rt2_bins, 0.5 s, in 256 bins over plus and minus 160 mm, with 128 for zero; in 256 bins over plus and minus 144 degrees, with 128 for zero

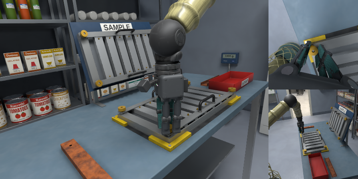R 712 93 59, 1 1 -100, 61 -80 0, 25. Base. Camera 577 499 295, 48 -83 -29, -87 -48 -8

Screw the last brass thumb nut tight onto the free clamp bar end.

0 128 128 128 128 129 72 211 128 128 128
